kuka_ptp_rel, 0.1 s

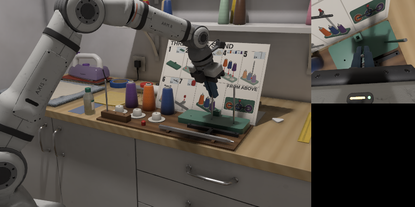R joints 41 30 79 3 45 -5, 588 -444 125, 35 -26 -90, -60 -80 0, 5. Torso joints 414. Camera -450 -511 421, 92 24 -31, 25 -97 -1

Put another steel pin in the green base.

GRIP(17.7)
